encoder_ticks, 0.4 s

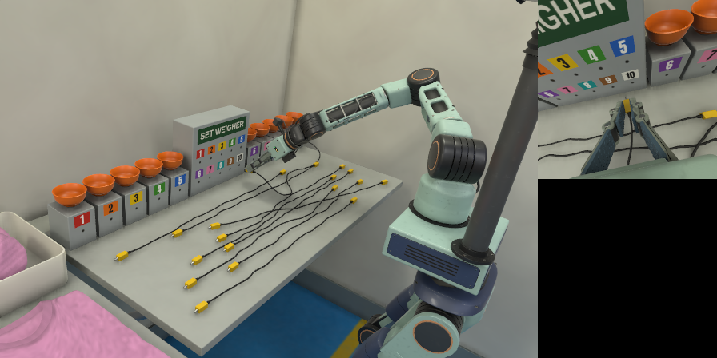R joints 62 74 66 110 -131 36 74, 670 -90 892, 70 5 -71, 6 -100 -1, 13. Torso joints 385. Camera -142 1078 1518, 49 -76 -42, -81 -58 11
2751,2886,2803,3304,562,2456,2894,13,385

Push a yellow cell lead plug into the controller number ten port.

2723,2896,2791,3241,582,2455,2886,0,385
